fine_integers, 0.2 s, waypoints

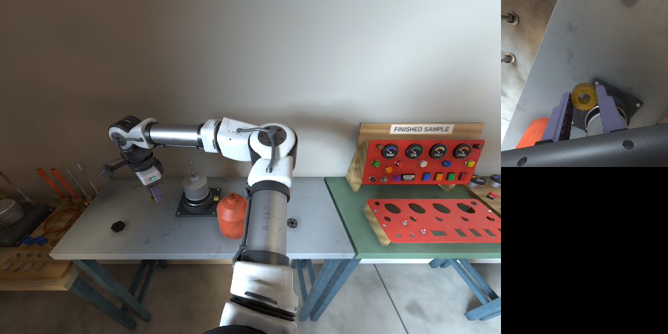R 737 191 1011, 0 0 -100, 86 51 -1, 30. Base. Camera 254 -17 1473, 76 -15 -63, -20 -98 0
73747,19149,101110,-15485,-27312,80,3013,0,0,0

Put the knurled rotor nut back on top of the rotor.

76347,16013,105465,-10467,-29633,140,1928,8,20,1
